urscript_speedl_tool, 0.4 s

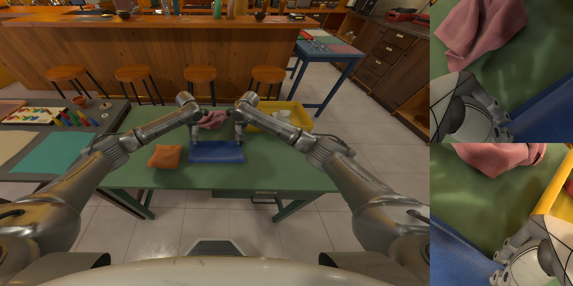R 126 588 495, 0 82 -57, 1 57 82, 0, tips 17 41 135, 25 57 136, 7 56 136, -11 55 131. L -107 589 497, 0 82 -57, 0 -57 -82, 0, tips 17 -39 136, 25 -54 135, 6 -54 135, -11 -55 131. Base. Head 0 50. Camera 1415, 0 77 64, 100 0 0

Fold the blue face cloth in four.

speedl(in_tool([0.000, 0.015, -0.002, -0.49, 0.00, 0.00]), a=5) # right
rq_move(239) # right
set_thumb([-0.002, -0.020, 0.003]) # right
set_index([0.002, 0.017, -0.001]) # right
set_middle([0.001, 0.014, 0.001]) # right
set_ring([0.000, 0.012, 0.000]) # right
speedl(in_tool([0.003, -0.017, -0.003, 0.49, -0.01, -0.01]), a=5) # left
rq_move(248) # left
set_thumb([-0.002, 0.013, 0.002]) # left
set_index([-0.001, -0.021, -0.001]) # left
set_middle([0.000, -0.013, 0.000]) # left
set_ring([0.000, -0.011, 0.000]) # left
set_base([0.000, 0.000, 0.000])
set_head([0.00, 0.00])
